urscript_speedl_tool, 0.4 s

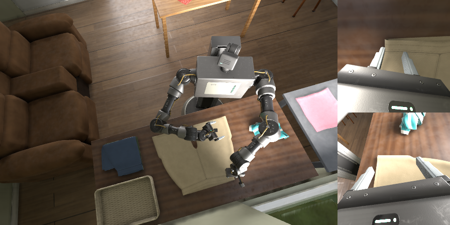R 283 1227 319, 75 57 33, 41 -1 -91, 110. L 357 1289 1, 6 97 -23, -100 6 0, 45. Base. Camera 1367, -6 93 35, 100 7 0

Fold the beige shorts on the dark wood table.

speedl(in_tool([0.118, -0.045, 0.152, 0.53, -0.47, -1.12]), a=5) # right
rq_move(0) # right
speedl(in_tool([0.000, 0.000, 0.000, 0.00, 0.00, 0.00]), a=5) # left
rq_move(151) # left
set_base([0.000, 0.000, 0.000])
